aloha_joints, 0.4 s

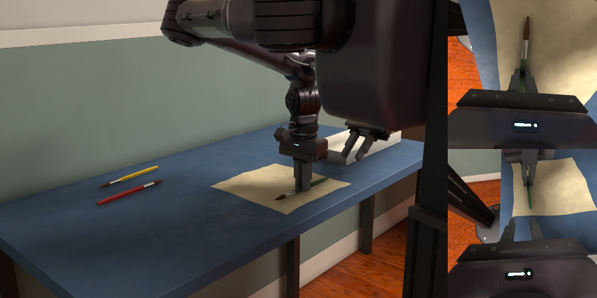R joints 103 69 -138 112 -31 36 -150, 348 -170 61, -20 74 -64, 97 26 1, 30. L joints 90 10 -114 110 -67 -8 113, 330 -1 17, 0 0 -100, 97 25 0, 11. Torso joints 720. Base. Camera -559 659 434, 86 -43 -28, -46 -89 -3
[1.575, 0.178, -1.992, 1.919, -1.169, -0.138, 1.969, 0.10, 1.790, 1.197, -2.407, 1.961, -0.548, 0.632, -2.624, 0.28, 0.720, 0.000, 0.000, 0.000]

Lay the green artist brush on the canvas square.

[1.570, 0.177, -1.995, 1.915, -1.166, -0.144, 1.966, 0.05, 1.790, 1.197, -2.408, 1.960, -0.548, 0.633, -2.625, 0.28, 0.720, 0.000, 0.000, 0.000]
